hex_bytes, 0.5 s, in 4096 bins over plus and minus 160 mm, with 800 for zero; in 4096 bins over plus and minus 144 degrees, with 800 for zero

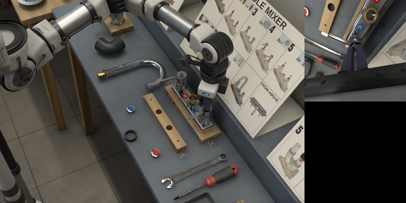R 163 979 797, 0 100 0, 35 0 94, 7. Base. Camera 1108, 0 77 64, 100 0 0

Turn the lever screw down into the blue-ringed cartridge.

8058088028017FBB93FFF800800800
